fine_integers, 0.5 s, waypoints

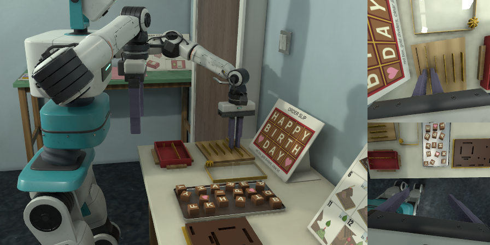R 260 -260 245, 0 0 -100, 0 -100 0, 128. L 595 93 27, 0 0 -100, -98 -22 0, 13. Base. Camera 335 -1200 562, 5 94 -33, 100 -5 2
26010,-25988,24475,-31404,9,3,12800,59483,9340,2711,24484,-19607,16,1350,0,0,0

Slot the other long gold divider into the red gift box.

25973,-25966,24485,-31405,9,1,12800,59478,9396,2496,24490,-19617,27,50,9,0,0
